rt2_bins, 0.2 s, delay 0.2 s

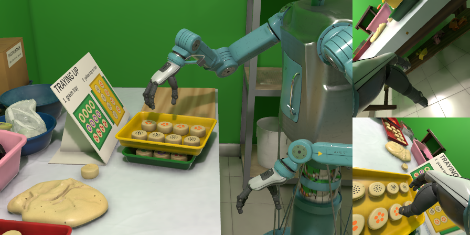R 560 -19 941, 1 0 -100, 90 44 1, 64, tips 15 7 124, 21 86 125, 4 87 126. L 275 240 695, 0 0 -100, -100 0 0, 96, tips 15 12 123, 21 -106 124, 4 -106 125. Base. Camera 560 1309 1449, -3 -92 -39, -100 4 -1

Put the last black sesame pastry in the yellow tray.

0 122 126 128 128 128 128 84 128 128 128 128 128 128 128 128 128 128 128 128 128 128 128 0 128 128 128 128 128 128 128 128 128 128 128 128
